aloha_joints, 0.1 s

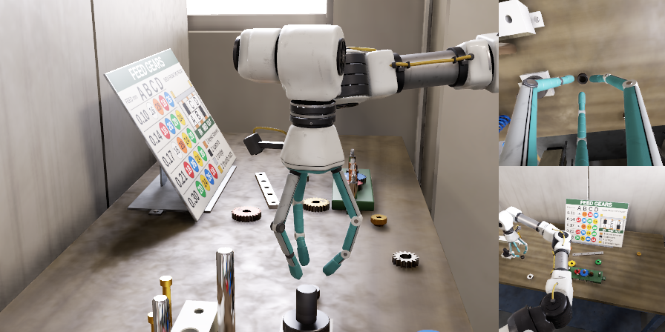R joints 88 34 -69 70 -102 104 27, 652 -172 943, 0 0 -100, -99 -12 0, 36, tips 0 -25 199, 21 13 200, -21 12 199. Torso joints 296. Base. Camera 1200 429 1324, -57 -77 -28, -80 60 -1
[1.534, 0.591, -1.204, 1.230, -1.775, 1.814, 0.478, 0.21, 0.000, -0.025, 0.199, 0.021, 0.013, 0.200, -0.021, 0.012, 0.199, 0.296, 0.000, 0.000, 0.000]

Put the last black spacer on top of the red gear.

[1.505, 0.599, -1.201, 1.248, -1.787, 1.798, 0.638, 0.21, 0.000, -0.025, 0.199, 0.021, 0.012, 0.199, -0.021, 0.012, 0.199, 0.296, 0.000, 0.000, 0.000]
